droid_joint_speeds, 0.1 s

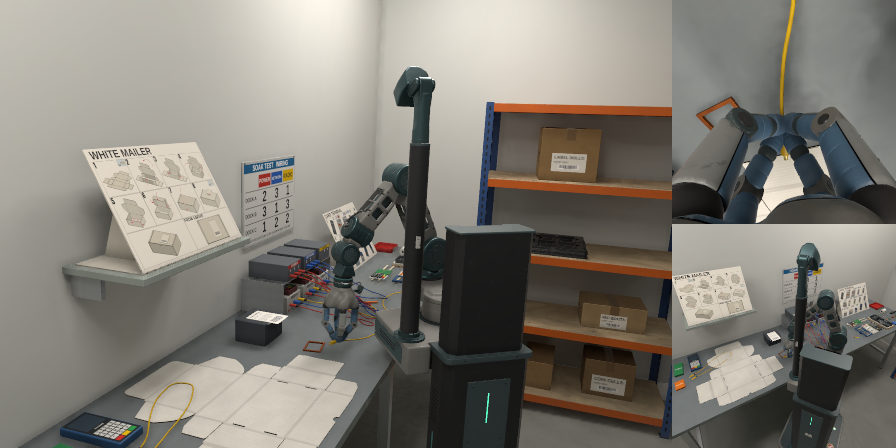R joints 3 -102 18 130 -3 28 -72, 160 304 50, -5 7 -100, -99 12 6, 0, tips 0 -8 157, 9 0 158, 0 8 158, -9 0 158. Torso joints 582. Base. Camera -1409 732 731, 95 -25 -20, -25 -97 3

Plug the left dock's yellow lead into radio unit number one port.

[0.00, -0.01, -0.03, 0.01, 0.00, 0.03, 0.01, 1.00, 0.000, 0.000, 0.000, 0.000, 0.000, 0.000, 0.000, 0.000, 0.000, 0.000, 0.000, 0.000, 0.000, 0.000, 0.000, 0.00]
